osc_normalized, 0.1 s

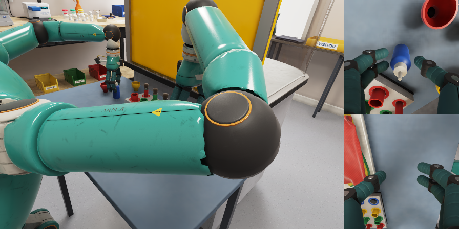R 424 -308 190, -1 0 -100, -100 2 1, 49, tips 0 -34 145, 12 33 147, -12 33 147. L 555 221 55, -1 -1 -100, 82 57 -1, 40, tips 0 29 145, 12 -28 146, -12 -28 146. Base. Camera 36 -594 470, 65 57 -50, 69 -72 7

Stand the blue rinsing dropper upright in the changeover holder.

[0.000, 0.000, 0.000, 0.000, 0.000, 0.000, 0.21, 0.000, 0.000, 0.000, 0.000, 0.000, 0.000, 0.000, 0.000, 0.000, 0.000, 0.000, 0.000, 0.000, 0.000, 0.000, 0.39, 0.000, -0.010, 0.002, 0.000, 0.012, 0.002, 0.000, 0.011, 0.002, 0.000, 0.000, 0.000]
